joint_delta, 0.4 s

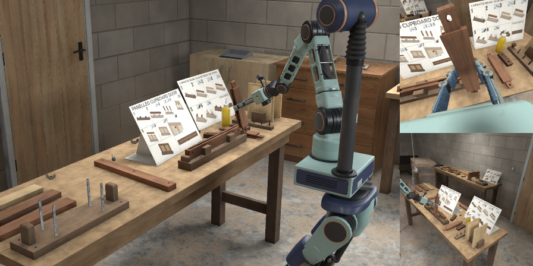R joints 41 25 3 119 -55 -30 25, 595 -292 230, 85 -13 -52, -7 -99 12, 49. Torso joints 350. Base. Camera -622 1852 905, 53 -78 -32, -83 -56 0

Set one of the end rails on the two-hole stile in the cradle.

R590629515346391347592490 B500500500
